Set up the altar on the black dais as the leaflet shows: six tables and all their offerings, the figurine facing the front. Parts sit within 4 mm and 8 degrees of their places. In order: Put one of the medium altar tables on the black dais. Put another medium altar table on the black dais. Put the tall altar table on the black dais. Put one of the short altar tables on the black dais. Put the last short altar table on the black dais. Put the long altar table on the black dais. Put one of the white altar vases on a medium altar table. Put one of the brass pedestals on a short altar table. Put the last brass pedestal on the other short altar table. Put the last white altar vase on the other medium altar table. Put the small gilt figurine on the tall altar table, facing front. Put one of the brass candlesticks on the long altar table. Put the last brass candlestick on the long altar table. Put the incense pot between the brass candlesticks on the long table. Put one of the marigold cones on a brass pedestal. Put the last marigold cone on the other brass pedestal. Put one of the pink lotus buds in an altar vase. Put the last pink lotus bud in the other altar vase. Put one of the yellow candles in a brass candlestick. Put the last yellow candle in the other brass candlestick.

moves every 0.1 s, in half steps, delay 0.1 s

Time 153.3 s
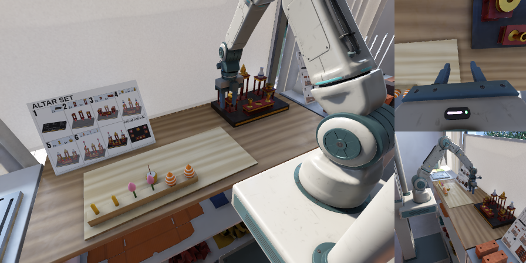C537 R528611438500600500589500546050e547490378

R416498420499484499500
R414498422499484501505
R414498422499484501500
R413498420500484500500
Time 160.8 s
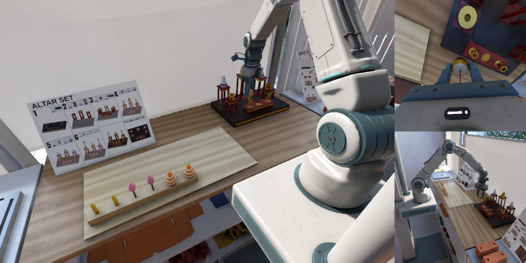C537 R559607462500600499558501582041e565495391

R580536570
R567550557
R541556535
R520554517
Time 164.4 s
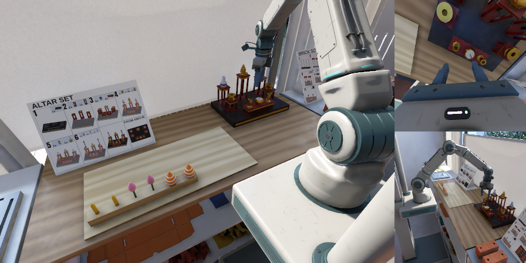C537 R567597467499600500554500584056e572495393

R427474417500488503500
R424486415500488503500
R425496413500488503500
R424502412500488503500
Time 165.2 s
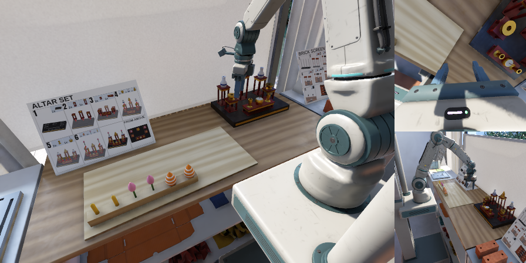C537 R537594433495600502541500591059e565480369

R427524415500488503500
R427524415500488503503
R427524415501490504500
R424526415501490504500
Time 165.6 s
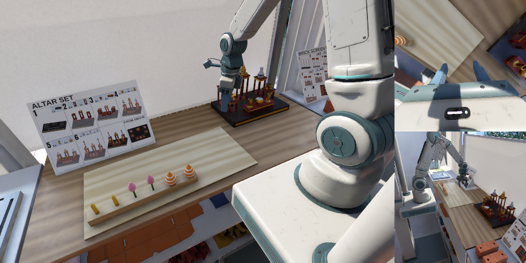C537 R523599415494600502533500594062e561478363

R425528413500488503500
R427526415500488503500
R427526415500488503500
R425526413500490503500
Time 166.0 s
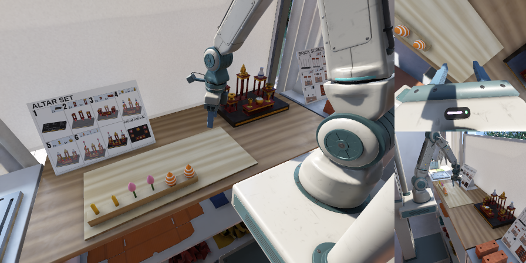C537 R508604398491600502526500597062e555478359

R425526413500490503500
R425526413501490504500
R427526415500488506500
R427528415499488504500
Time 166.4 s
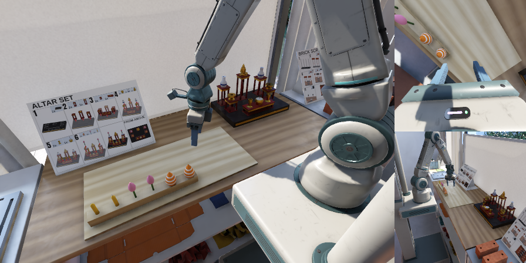C537 R493610381489599503519499598062e546479355

R427528417500490503500
R428530419500490503500
R440532430500490503500
R453532448500492503500
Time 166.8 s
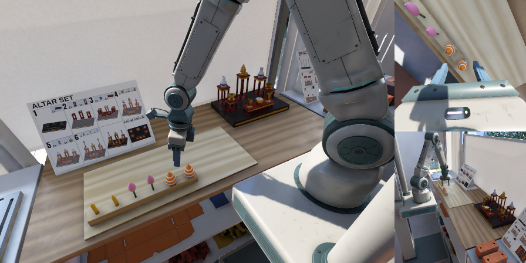C537 R478616364487599502511500599062e534483351

R470528471
R486522486
R497514497
hold
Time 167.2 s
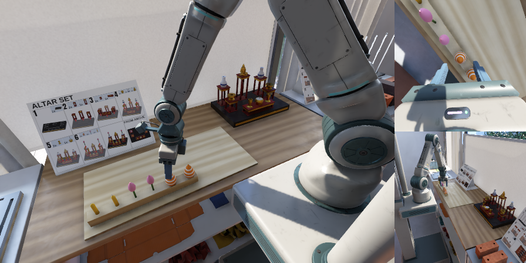C537 R473621359487599501509500600062e526487348

hold
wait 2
R497512500
R496524501499500501497
R493538501
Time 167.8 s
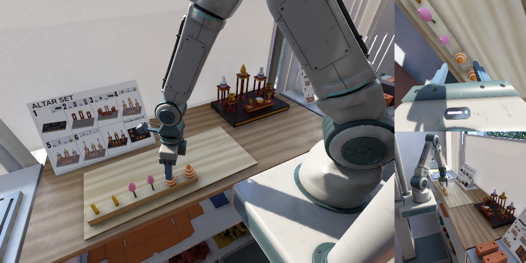C537 R473622359486599501509500600062e525488349

R493546501499502501497
R493548499
R494544500500500500497
R496532501
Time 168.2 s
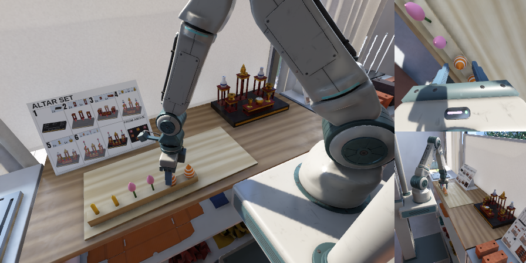C537 R471631359486599501510501600056e519494351

R497522500500500500497
hold
R500502500500500500497
hold
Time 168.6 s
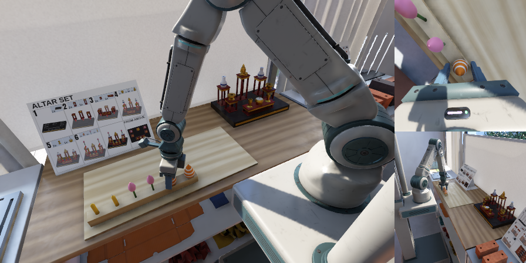C537 R471636359486599501509501600050e515497352

R501500501500500500497
R500500500
R500500500500500500497
hold
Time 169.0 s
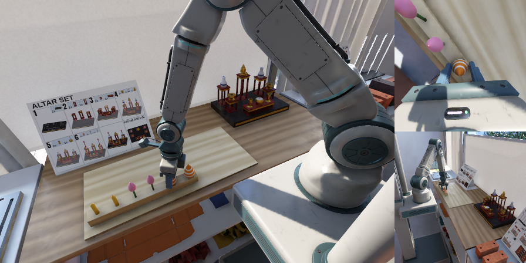C537 R471636359486599501509501600044e515497352

R500500500500500500497
hold
R500500500500500500497
hold
hold
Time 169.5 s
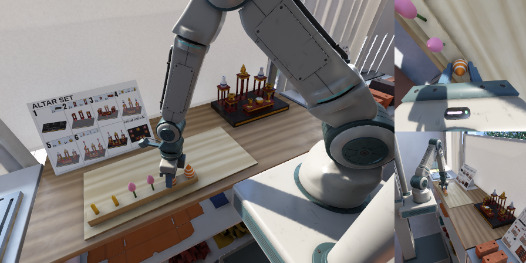C537 R470636359486599501509501600037e515497352

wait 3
R500482500
R500464500
R503440500
R507428504
R526428531500504500500
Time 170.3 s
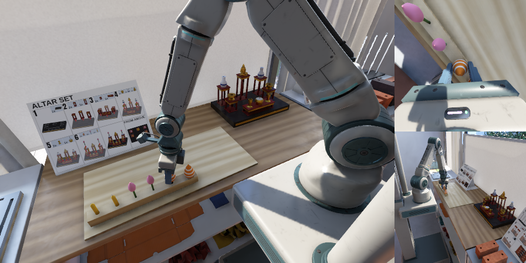C537 R471629359486599501509501600037e520493351

R550440560500510500500
R567458583500514500500
R575472590500516500500
R577480592500516500500
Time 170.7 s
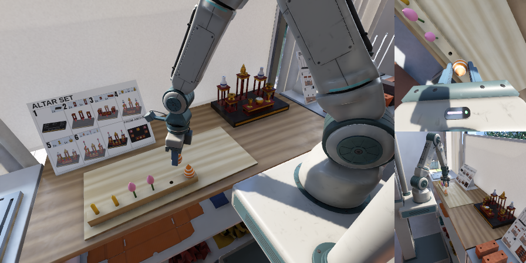C537 R479617369486599502515501599037e533485354

R579484594500516500500
R579486594501516499500
R579486594501516499500
R579486594500516500500
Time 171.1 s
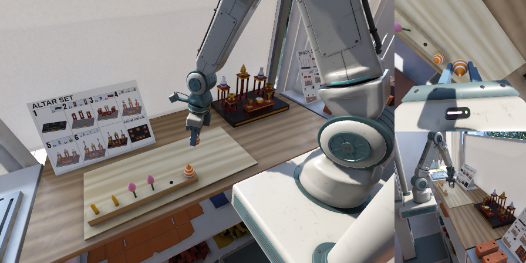C537 R495613388486599503526501597037e545482361

R579484594500516500500e544494524
R579484594501514499500
R579484591501514499500
R580486592500516500500
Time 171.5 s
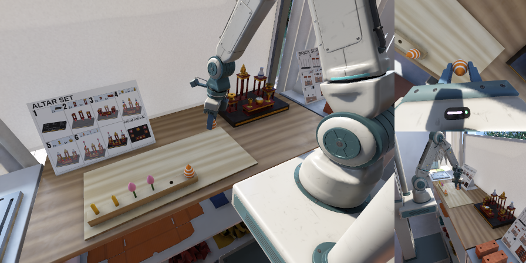C537 R510610406486599505536501593037e554481366

R580486592500516500500
R577486592500516500500
R577484592501516499500
R580484592501516499500
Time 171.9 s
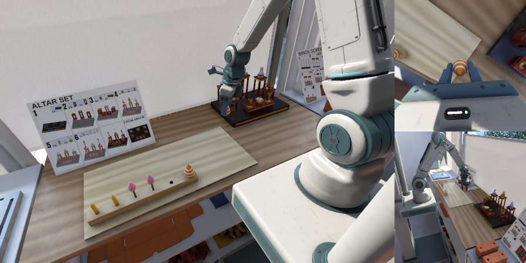C537 R526607425487599506546501589037e563482372

R579486591500516500500
R579486591500516500500
R579486594500516500500
R577484592501516499500
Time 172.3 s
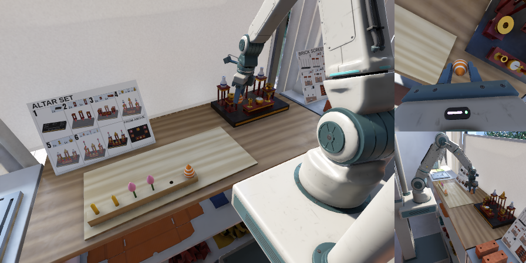C537 R542605443488599507556501583037e569485379

R577484592500516500500
R579484591500516500500
R580484592500516500500
R579486591501514499500
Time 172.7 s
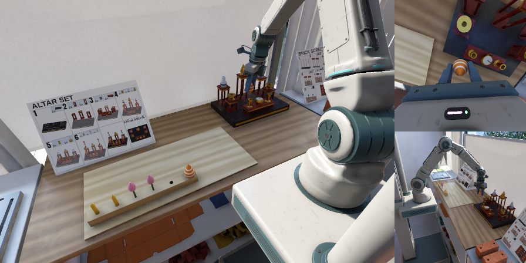C537 R558601462488599508565501576037e575490387

R579488591501516499500
R577490592501516499500
R577494592500516500500
R580498592501516501500
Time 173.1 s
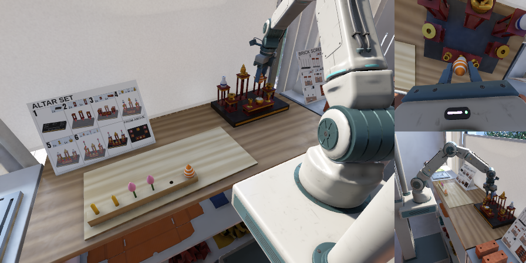C537 R574599481490599510572501569037e580499397

R579504591501516501500
R573516585501514499500
R563528576501512499500
R544542552501510499500
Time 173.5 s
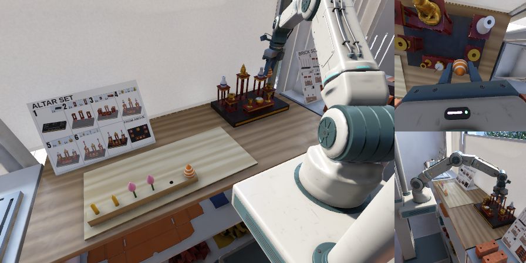C537 R590600499491599510579501561037e586515409

R523546528
R506540508
R500528503501500501500
R500514500
